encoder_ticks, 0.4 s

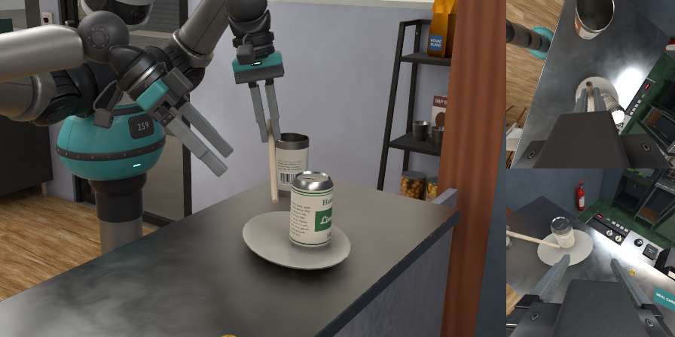R joints -47 109 66 111 -77 58 -173, 468 -219 1419, 59 37 -72, 54 -84 1, 80. L joints 143 4 -127 87 -44 74 0, 407 -8 1398, 16 10 -98, 84 51 19, 10. Torso joints 504. Camera 997 -873 1679, -56 77 -31, 81 59 1
1518,3284,2802,3314,1173,2707,79,80,3680,2099,607,3042,1548,2893,2047,10,504

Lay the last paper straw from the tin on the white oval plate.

1518,3284,2802,3314,1172,2707,80,80,3662,2119,574,3156,1489,2630,2232,8,504
